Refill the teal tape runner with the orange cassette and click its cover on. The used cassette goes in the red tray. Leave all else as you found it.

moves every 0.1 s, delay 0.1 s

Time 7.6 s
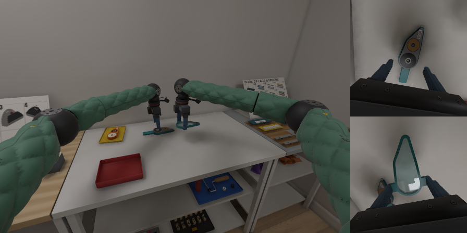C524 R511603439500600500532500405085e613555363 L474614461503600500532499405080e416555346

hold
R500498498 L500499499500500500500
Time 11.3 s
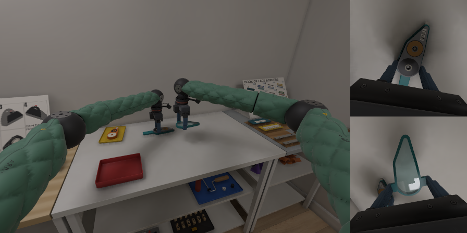C524 R511603438500600500532500405085e613555363 L474623461500600500532500405056e417559347

L499477498
L499468497
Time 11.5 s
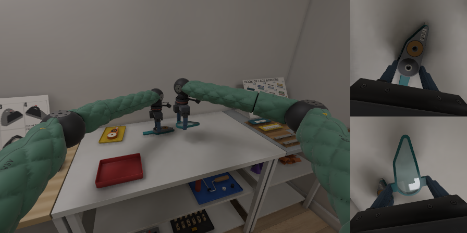C524 R511603438500600500532500405085e613555363 L474618461500600500532500405056e417557346

L497465493500499500500
L494471486500498500500e497489499
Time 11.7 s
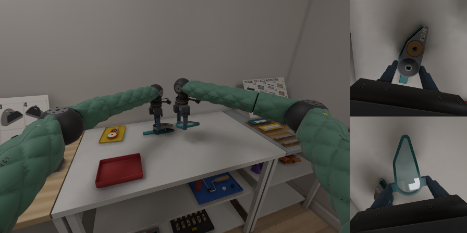C524 R511603438500600500532500405085e613555363 L474612460500600500532500405056e415554346

L488482472500495500500
L482490459500492500500
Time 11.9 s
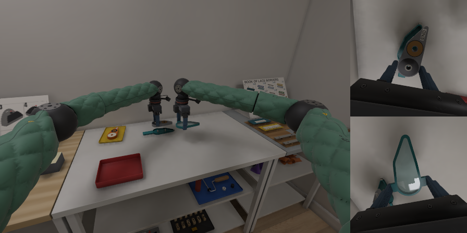C524 R511604438500600500532500405085e612555363 L471609455499600501535501406056e408550344

L479497450499491499500
L478498447499491499500e450500482
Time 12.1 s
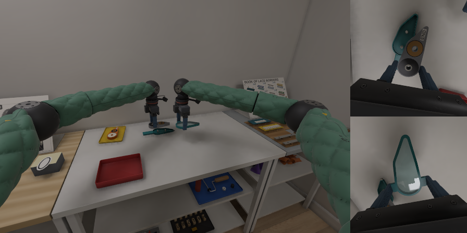C524 R511604438500600500532500405085e613555363 L468608446500600501541501409056e395549340

L478499446499491499500e453498480
L478498446499490500500
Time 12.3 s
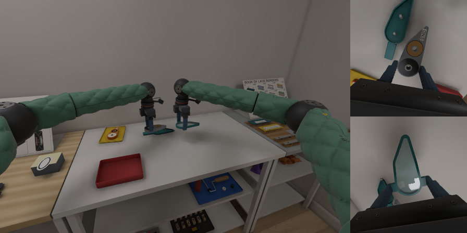C524 R511604439500600500532500405085e613555363 L463609435500600501547501412056e384547334

L478499446499490500500
L477499446499490500500
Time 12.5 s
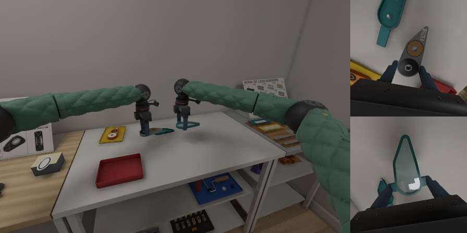C524 R511604439500600500532500405085e613555363 L459608424500600501554501416056e373546329

L477499446499491499500e461503475
L477499445499490499500e462501473
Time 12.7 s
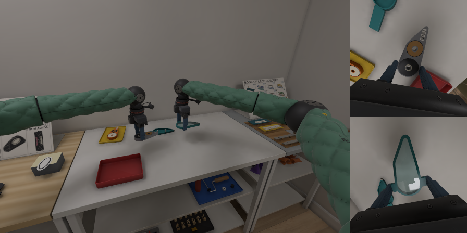C524 R511604439500600500532500405085e613555363 L454609412500600501559501419056e364546323

L478499446499490500500e465502473
L477500445499490500500e465504471
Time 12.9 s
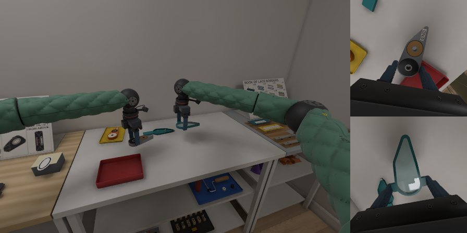C524 R511604439500600500532500405085e613555363 L450609401500600501565501424056e356545316

L478503447499491500500e468503471
L478506449499491500500
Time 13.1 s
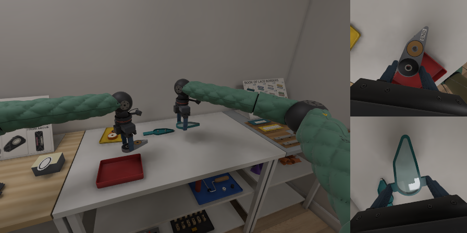C524 R511604439500600500532500405085e613555363 L444609388500600501571501430056e348545309

L481507454499492500500
R500498499 L484507462499493500500
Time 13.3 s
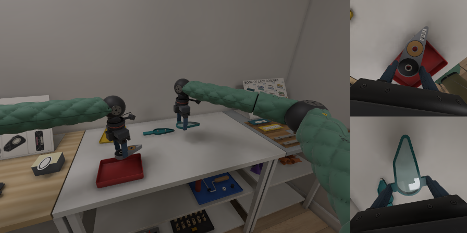C524 R511604439500600500532500405085e613555363 L441611381500600501574501433056e342546303

L490507475499496500500
L495505487500498500500
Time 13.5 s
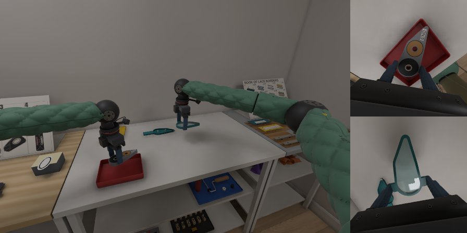C524 R511603439500600500532500405085e614555364 L439612376500600500576500436057e339547299

L499502495500499500500
L501500498
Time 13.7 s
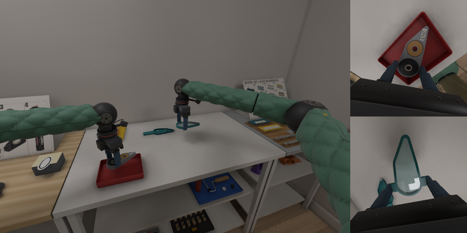C524 R511604439500600500532500405085e613555364 L438613374500600500577500436056e338547298

hold
L500499499
hold
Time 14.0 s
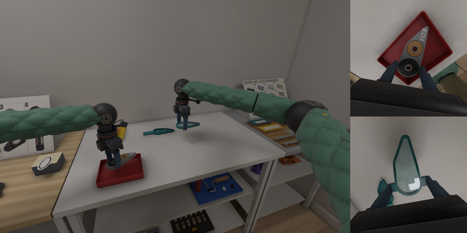C524 R511604439500600500532500405085e613555364 L438613374500600500577500436056e338547298

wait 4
L501499499
hold
L500499499
hold
hold
hold
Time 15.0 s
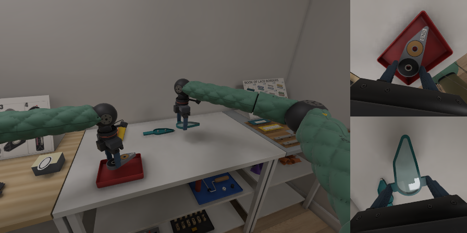C524 R511604439500600500532500405085e613555364 L438614374500600500577500436056e338548298

L500500499
L500507499
L500514499e504508506
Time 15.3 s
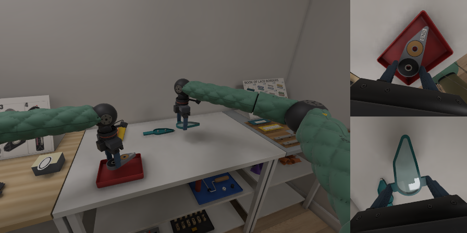C524 R511604439500600500532500405085e613555364 L438615374500600500577500436056e338548298

L501518499e502509505
L501516500
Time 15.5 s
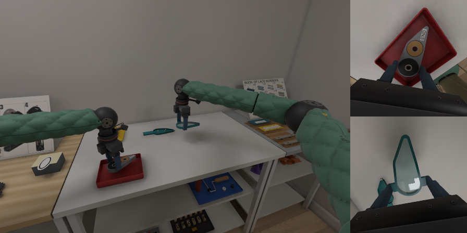C524 R511604439500600500532500405085e613555363 L438621374500600500577500436056e338550299

L500513499
L500509499
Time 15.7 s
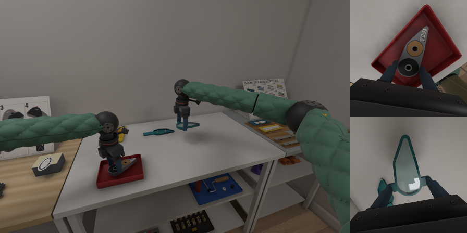C524 R511604439500600500532500405085e614555363 L438623374500600500577500436056e338552299

hold
L501500499500500500516
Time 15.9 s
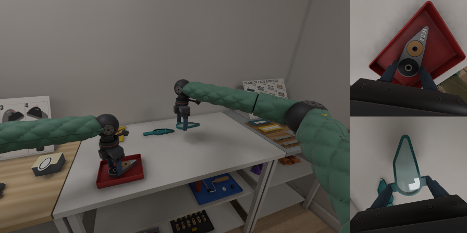C524 R511604439500600500532500405085e614555363 L438624374500600500577500436057e338552299

hold
L500499499
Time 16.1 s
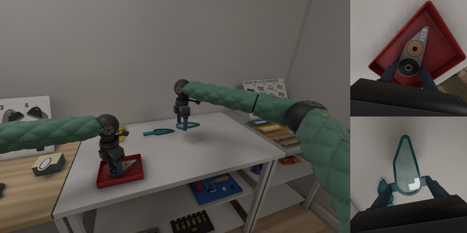C524 R511604439500600500532500405085e614555364 L438624374500600500577500436056e338552299

hold
hold
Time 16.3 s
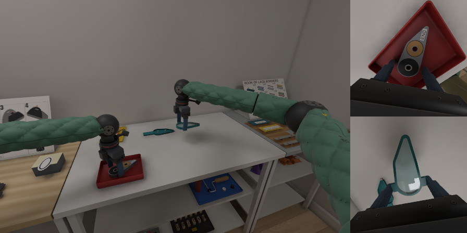C524 R511604439500600500532500405085e613555363 L438624374500600500577500436072e338553299

hold
L500494499
L500489499
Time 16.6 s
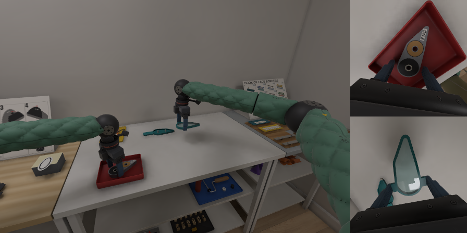C524 R511604439500600500532500405085e614555363 L438624374500600500577500436072e338552299

L500479499
L500471501500499500500
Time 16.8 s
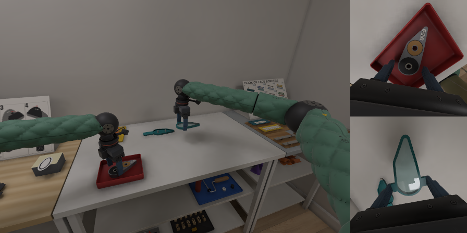C524 R511604439500600500532500405085e614555363 L438620374500600500577500436072e338551299

L497471507500497500500e504489503
L494478516500494500508e506492506
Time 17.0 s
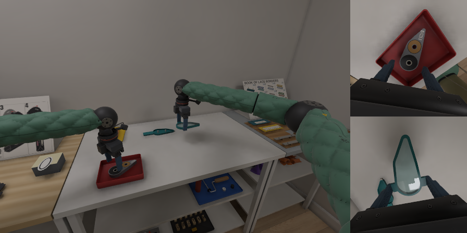C524 R511604439500600500532500405085e614555364 L438614376500600500578500438072e338548298

L487487531500489500500e509497510
L482495543500485500500e512503515
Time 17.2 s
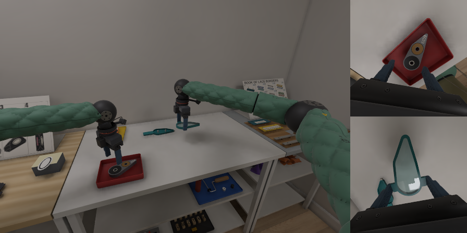C524 R511604439500600500532500405085e613555364 L435611382500600500582500443079e339546300

L479499549500483500500e515504518
L479499551501481500500e517505520
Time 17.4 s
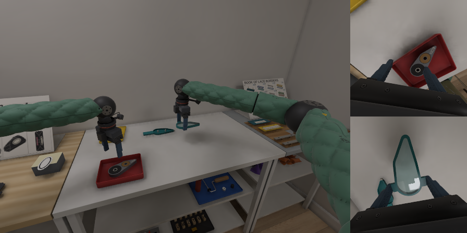C524 R511604439500600500532500405085e613555363 L431611392500600500589500454080e342546302

L478499552501481500500e520507523
L478498551501482500500e522506524
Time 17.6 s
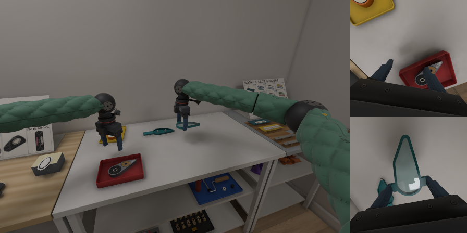C524 R511604439500600500532500405085e614555363 L425611406501600500595499470080e345547306

L479499551501482501500e525507526
L479500551501481501500e528507528
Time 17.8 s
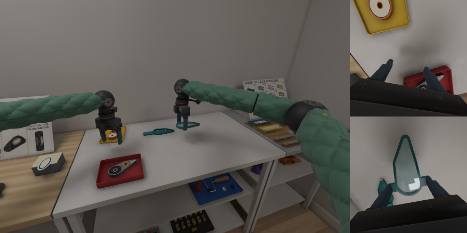C524 R511604439500600500532500405085e614555363 L422611414500600500598500479080e349547310

L478501552501481500500e531507530
L478501552501481500500e534509531
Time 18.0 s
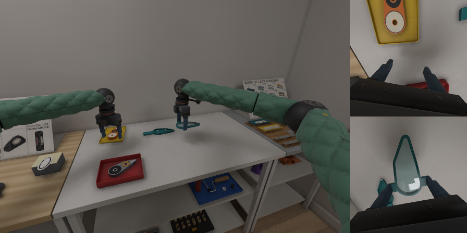C524 R511604439500600500532500405085e614555363 L417611425500600500600500493080e354547315

L480503548501483500500e535511530
L482505542501485501500
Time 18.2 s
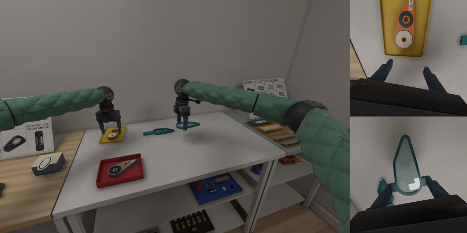C524 R511604439500600500532500405085e614555363 L413612435501600499600499506080e360548320

L486506530501489501500
L492505518501493501500
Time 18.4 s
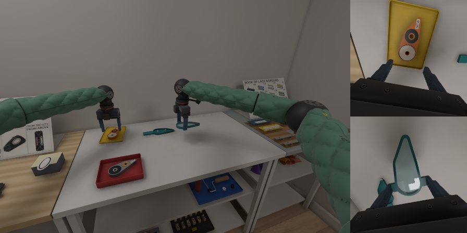C524 R511604439500600500532500405085e614555363 L409614443500600499599500516080e364550323

L495503508501496500500
hold
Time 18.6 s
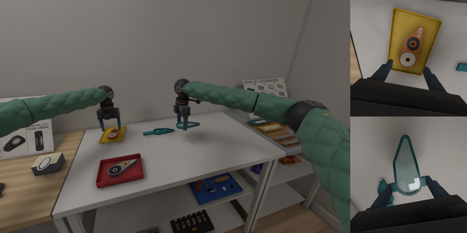C524 R511604439500600500532500405085e614555363 L409614445500600499598500518080e366551324

hold
hold
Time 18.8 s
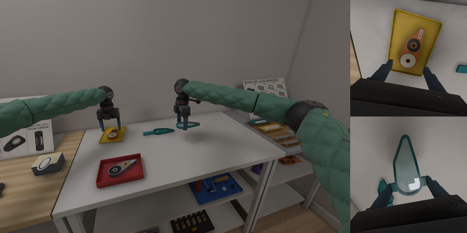C524 R512604439500600500532500405085e614555363 L409615445500600500598500518080e366551324

L499502501
L497506502
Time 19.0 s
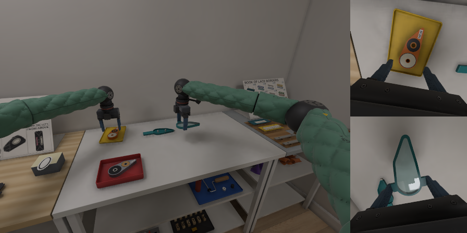C524 R511604439500600500532500405085e614555363 L409615445500600500598500518080e366551325

L497511502
L497514501
